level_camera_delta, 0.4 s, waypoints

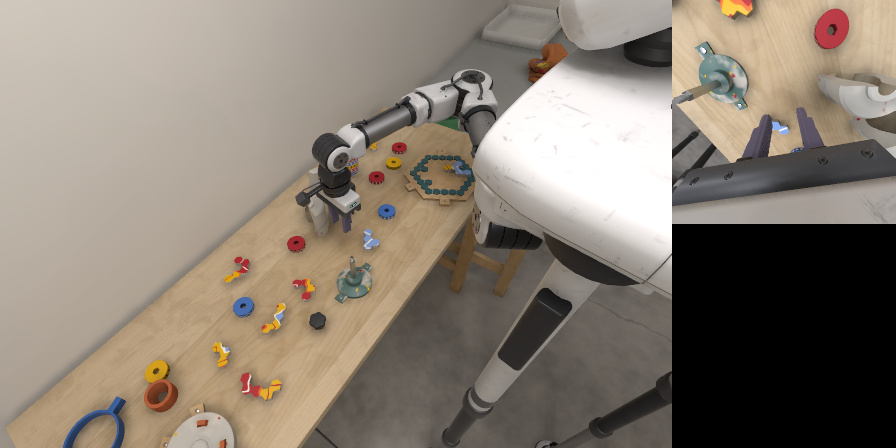R -51 700 613, 1 100 0, -66 0 75, 35. Base. Camera 1662, -7 75 66, 100 9 0

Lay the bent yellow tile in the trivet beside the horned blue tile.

R395504394499485501500
